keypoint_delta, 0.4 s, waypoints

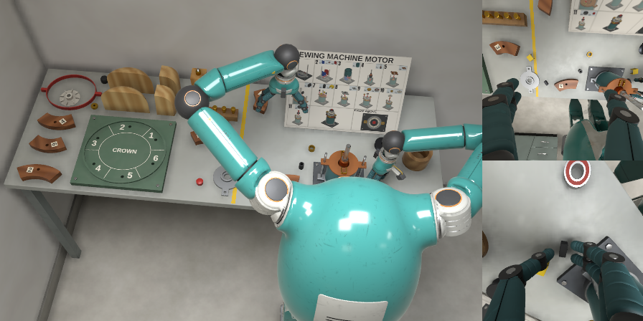R 461 1633 931, -1 100 0, -77 -1 -64, 25, tips 0 -22 146, 12 20 147, -12 20 147. L 115 1362 1041, -1 100 1, 99 1 -10, 126, tips 0 75 146, 12 -74 147, -12 -74 147. Base. Camera 1668, -1 85 53, 100 1 0

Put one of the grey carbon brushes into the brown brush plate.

R501514500503499502496499497t500500500i500500500m500500500 L500499501501500498501501498t500500500i500501500m500500500 B500500500
